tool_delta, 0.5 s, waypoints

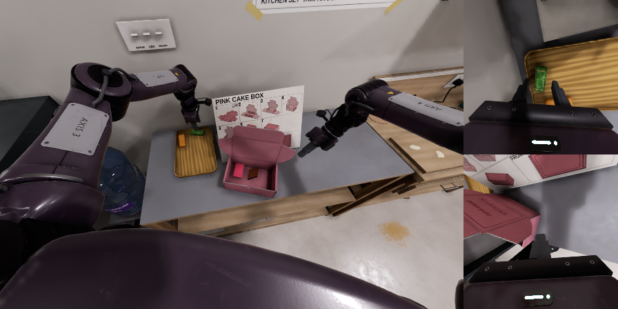R 283 513 367, -48 87 -12, 84 50 20, 0. L -179 569 594, 6 99 12, -6 13 -99, 45. Base. Head 13 54. Camera 656, 0 82 58, 100 0 0

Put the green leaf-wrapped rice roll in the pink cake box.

R501501500 L499499566499500500497 B500500500
